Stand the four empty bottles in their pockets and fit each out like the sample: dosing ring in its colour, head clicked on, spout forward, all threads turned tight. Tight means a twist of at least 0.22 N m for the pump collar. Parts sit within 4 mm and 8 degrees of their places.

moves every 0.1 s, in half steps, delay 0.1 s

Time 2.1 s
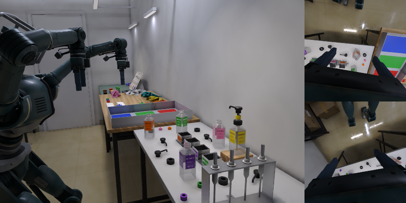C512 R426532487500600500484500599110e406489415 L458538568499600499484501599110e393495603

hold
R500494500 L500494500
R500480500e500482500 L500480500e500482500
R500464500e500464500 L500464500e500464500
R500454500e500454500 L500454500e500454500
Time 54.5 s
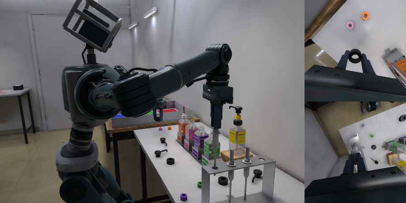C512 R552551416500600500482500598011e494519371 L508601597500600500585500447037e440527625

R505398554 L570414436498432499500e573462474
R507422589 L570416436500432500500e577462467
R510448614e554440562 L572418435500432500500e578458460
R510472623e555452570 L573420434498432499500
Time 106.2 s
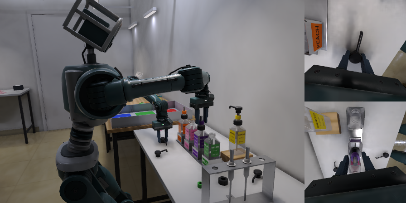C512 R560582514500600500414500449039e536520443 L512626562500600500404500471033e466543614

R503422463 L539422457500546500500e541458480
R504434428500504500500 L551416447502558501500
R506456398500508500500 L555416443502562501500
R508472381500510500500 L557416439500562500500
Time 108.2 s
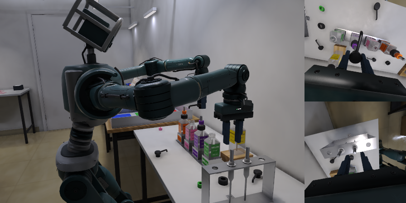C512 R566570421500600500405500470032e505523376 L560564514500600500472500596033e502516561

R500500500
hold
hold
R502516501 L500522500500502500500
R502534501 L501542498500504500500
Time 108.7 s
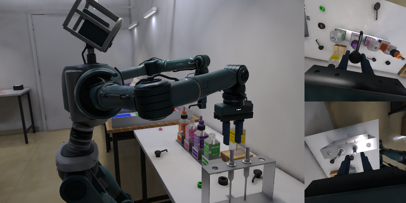C512 R566571421500600500405500470032e505523376 L560564514500600500472500596033e502516561

R502552501 L501546498
R502556501e500504500 L500536500
R500548500 L499528502
R502532501501500498468 L500522500
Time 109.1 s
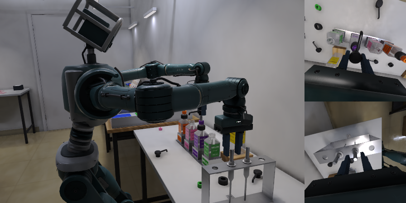C512 R566581421500600500405500470032e505524376 L560573513500600500473500596033e503520562

R500518500 L500516500
L500518500
L500522500
L500524500
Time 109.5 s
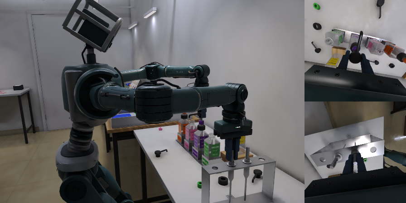C512 R566585421500600500405500470012e505525376 L560575513501600500473500596033e503522562

R503502499 L500524500
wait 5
R502502501
R504502502
hold
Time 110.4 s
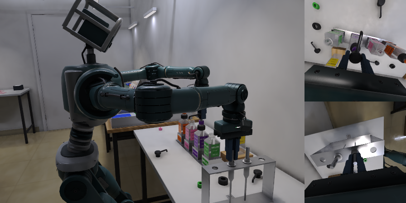C512 R566585421500600500405500470011e505525376 L560576513501600500473500596033e503523562

hold
hold
L500508500501500503515
R503498499 L500500500
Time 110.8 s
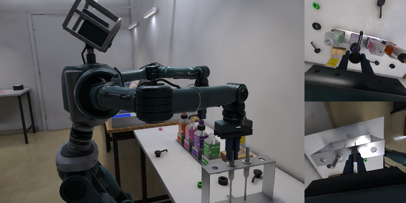C512 R566585421500600500405500470011e505525377 L560576513501600500473500596033e503523562

R501480498 L500482500
R500454500 L499460502498498499500
R499420502 L498432508498484499500
R500398500 L496410521500464500500
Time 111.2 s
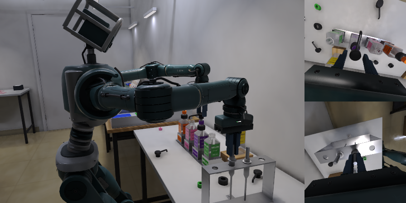C512 R566578421500600500405500470011e505524376 L560572514500600500472500596048e503521562

R500382500 L494410548500434500500
R499376502 L492424579500410500500
R497376510e516456521 L490448602500398500500
R497380519499500502500e518452527 L489468613500396500500
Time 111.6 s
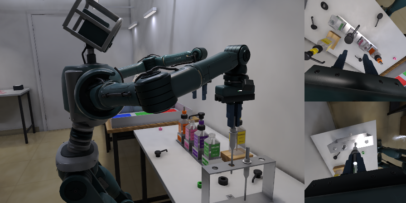C512 R567553421501600500405501470011e506519378 L558554526500600500428500569048e500512568

R494394548e527446540 L487484616500396500500
R490414582e523434547 L487492616500396500500
R488434606e518416558 L488500619500396500500
R486448614e518424563 L487506621500396500500e459496564
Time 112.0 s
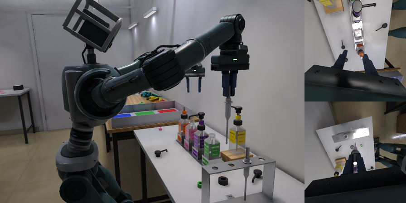C512 R565532433500600500405500470011e511507386 L556551550500600500400500499048e492509584

R486462618e524446568 L488514619500396500500e457500559
R484472622e529460572 L489516617500396500500
R485478624e528464579 L487522616500396500500
R485482624 L488524615500398500500
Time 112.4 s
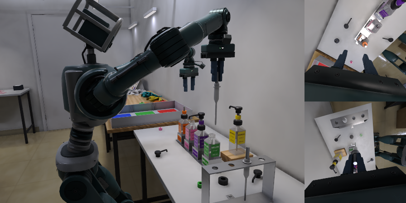C512 R562524459500600499404500470011e516494401 L553553576500600500428500430048e484509597

R485486624 L488530610500400500500
R484492626 L490532600501410498500
R484498626 L490534578501442498500
R484500626 L495528551500476500500
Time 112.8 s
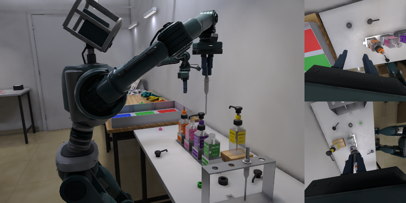C512 R558521485500600499404500471011e521488420 L551560598500600500489500401048e477513605

R487506625 L497518523
R487510625
R486518623 L500500500
R486524623
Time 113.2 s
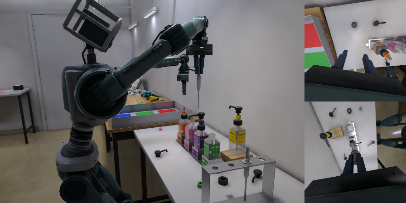C512 R555523512500600499404500470011e523486443 L550563602500600500494500400048e476515607

R488536619
R490548611
R496564585 L500500500
R501570552
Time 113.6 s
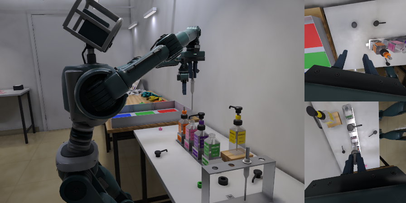C512 R552531536500600500405500470011e520492468 L550563603500600500494500400048e476515607

R506558519
R505538498
R504518493
hold
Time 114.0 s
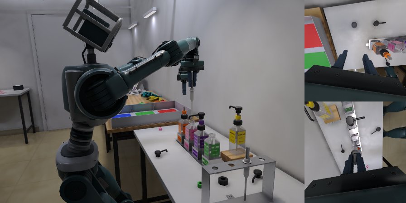C512 R553542540500600500405500470011e521498472 L550563602500600500493500400048e476515607

hold
R500500500
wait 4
R498500499
hold
R500498500
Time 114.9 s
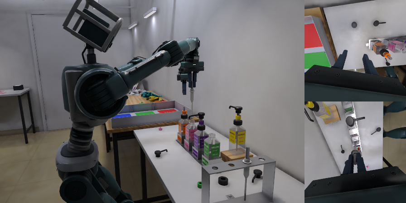C512 R552543540500600500405500470011e521498472 L550563602500600500493500400048e476515607

hold
hold
R500518500
R501538498
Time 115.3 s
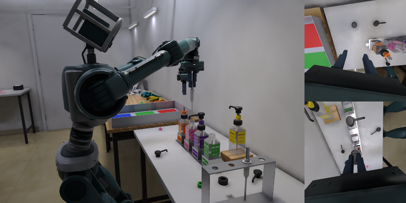C512 R552543540500600500405500470011e521498472 L550563602500600500493500400048e476515607

R503556499
R503564499
R500574500
R500578500
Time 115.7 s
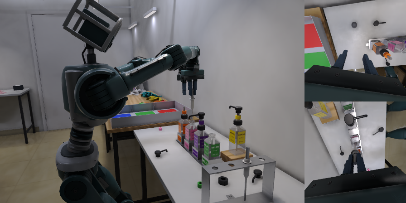C512 R553555540500600500405500470011e524502470 L550563602500600500493500400048e476515607

R500570500
R500558500
R500546500
R500544500
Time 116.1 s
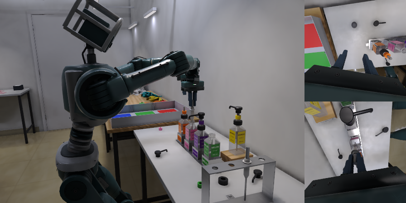C512 R553569540500600500405500470011e527508469 L550563602500600500493500400048e476515607

R500550500e504516502
R500560500
R499550502
R500534500
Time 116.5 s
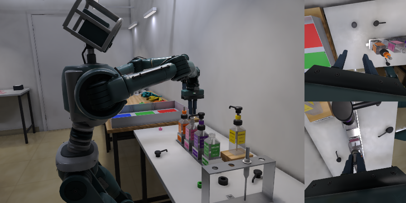C512 R553580540500600500405500470011e528512469 L550563603500600500493500400048e476515607

R500516500
hold
hold
hold
R500500500
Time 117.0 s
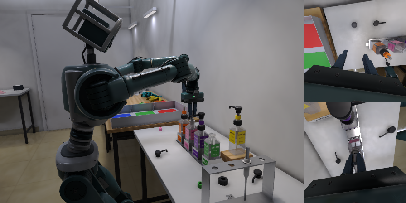C512 R553583540500600500405500470011e528514469 L550563602500600500493500400048e476515607

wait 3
R502500501500500500515
hold
R500502500
hold
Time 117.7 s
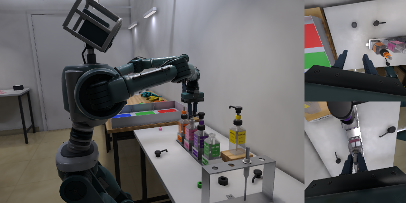C512 R553583540500600500405500470021e528514469 L550563602500600500493500400048e476515607

R500492500
R500472500
R500446496
R501418489
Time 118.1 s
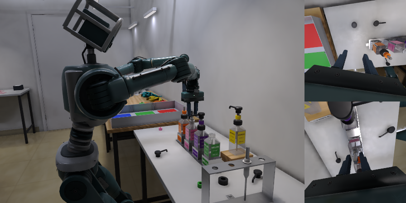C512 R553580540500600500405500470026e528513469 L550563602500600500493500400048e476515607

R501406471
R503412436
R504430406500498500500
R506448389
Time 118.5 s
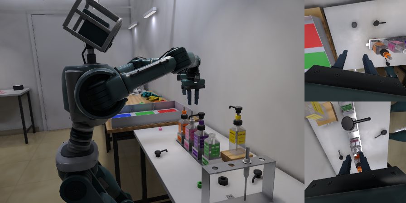C512 R553563533501600500405501470026e528503461 L550563603500600500493500400048e476515607

R505464382
R505478377
R505486373499498502500
R506492371
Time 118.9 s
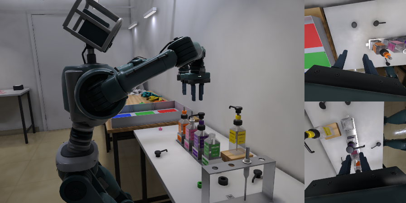C512 R554554509501600501405501469026e529497437 L550563603500600500493500400048e476515607

R506498371
R507502374
R507504374e464512397
R506508376
